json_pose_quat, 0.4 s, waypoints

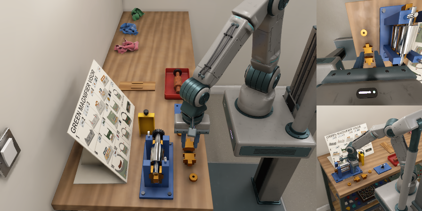R 362 298 992, 1 0 -100, 100 1 1, 30. Base. Camera 432 913 1684, 4 -76 -65, -100 -4 -2
{"arm": {"position": [0.362, 0.298, 0.992], "rotation": [0.003, 0.705, 0.709, 0.004], "gripper": 0.030}, "base": [0.000, 0.000, 0.000]}

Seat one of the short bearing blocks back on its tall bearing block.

{"arm": {"position": [0.354, 0.302, 0.916], "rotation": [-0.002, 0.702, 0.712, 0.001]}}
